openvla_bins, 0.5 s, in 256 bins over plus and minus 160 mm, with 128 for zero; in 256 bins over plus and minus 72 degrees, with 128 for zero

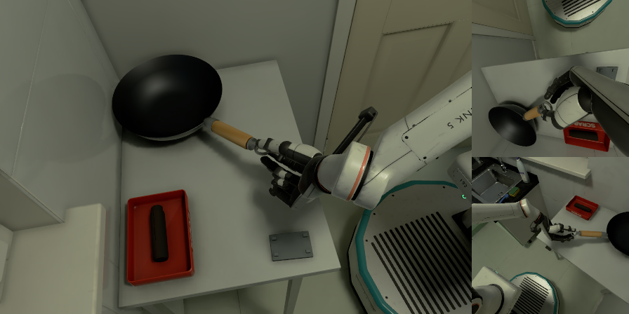R 71 -11 810, -70 -36 61, 39 53 75, 28, tips 21 42 176, 34 91 178, 9 91 178, -14 59 86, -31 57 78. Base. Camera 1611, -8 -54 -84

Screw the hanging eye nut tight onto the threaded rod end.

134 132 119 194 164 71 66 128 131 129 128 128 128 128 128 128 128 127 135 128 126 133 128 128 128
